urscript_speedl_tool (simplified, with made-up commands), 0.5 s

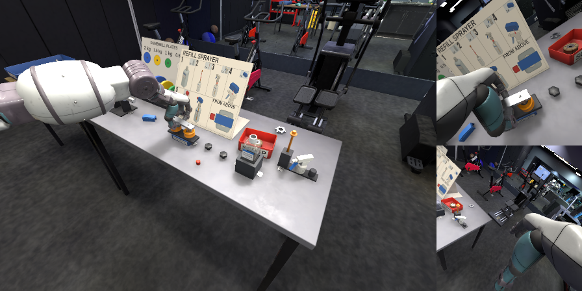R 530 101 122, -1 100 0, 27 0 96, 119, tips 21 -14 152, 30 130 154, 6 130 155. L -150 444 624, 0 100 0, -50 0 -87, 9, tips 24 -36 133, 27 -76 134, 9 -56 78. Base. Head 15 42. Camera 1372, 0 67 74, 100 0 0

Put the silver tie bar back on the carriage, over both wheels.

right: speedl(in_tool([0.000, 0.000, 0.000, 0.00, 0.00, 0.00]), a=5)
right: rq_move(0)
right: set_thumb([0.000, 0.000, 0.000])
right: set_index([0.000, 0.000, 0.000])
right: set_middle([0.000, 0.000, 0.000])
left: speedl(in_tool([0.002, 0.007, 0.003, 0.00, 0.00, 0.00]), a=5)
left: rq_move(255)
left: set_thumb([0.000, 0.000, 0.000])
left: set_index([0.000, 0.000, 0.000])
left: set_middle([0.000, 0.000, 0.000])
set_base([0.000, 0.000, 0.000])
set_head([0.00, 0.00])
